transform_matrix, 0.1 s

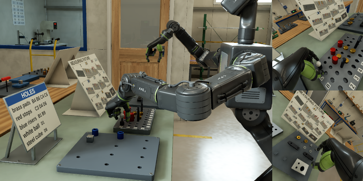R 431 -404 223, 0 0 -100, 100 9 0, 28, tips 15 17 124, 15 76 125, 6 44 75, -10 40 66, -21 39 60. L 511 127 35, -15 -32 -94, -91 40 1, 23, tips 16 -20 124, 15 -74 126, 7 -43 69, -10 -40 61, -22 -40 55. Base. Camera 296 1172 399, 14 -96 -22, -99 -15 2
right matrix: -0.088 0.996 0.004 0.431 0.996 0.088 0.004 -0.404 0.004 0.005 -1.000 0.223; gripper: 0.028; thumb: 0.015 0.017 0.124; index: 0.015 0.076 0.125; middle: 0.006 0.044 0.075; ring: -0.010 0.040 0.066; little: -0.021 0.039 0.060
left matrix: -0.377 -0.914 -0.149 0.511 -0.857 0.405 -0.317 0.127 0.351 0.009 -0.936 0.035; gripper: 0.023; thumb: 0.016 -0.020 0.124; index: 0.015 -0.074 0.126; middle: 0.007 -0.043 0.069; ring: -0.010 -0.040 0.061; little: -0.022 -0.040 0.055
base: 0.000 0.000 0.000

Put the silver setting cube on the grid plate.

right matrix: -0.088 0.996 0.004 0.432 0.996 0.088 0.004 -0.404 0.004 0.004 -1.000 0.222; gripper: 0.029; thumb: 0.015 0.017 0.125; ring: -0.010 0.040 0.065
left matrix: -0.377 -0.914 -0.150 0.512 -0.857 0.406 -0.317 0.127 0.351 0.010 -0.937 0.050; gripper: 0.024; thumb: 0.016 -0.019 0.124; index: 0.016 -0.074 0.125; middle: 0.006 -0.043 0.073; ring: -0.010 -0.039 0.063; little: -0.021 -0.039 0.058
